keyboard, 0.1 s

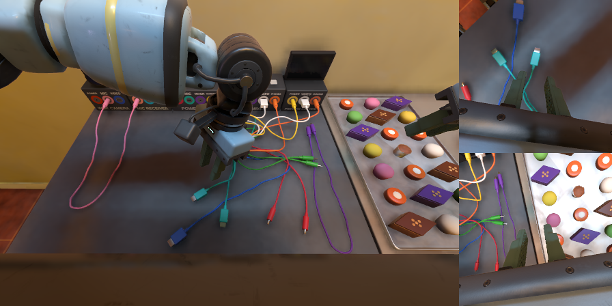R 346 246 223, -1 94 34, 100 0 0, 27. L -40 336 196, -27 94 -19, -59 0 81, 30. Base. Head 0 55. Camera 430, 0 82 57, 100 0 0

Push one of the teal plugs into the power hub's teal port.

L> a2 f8 s1
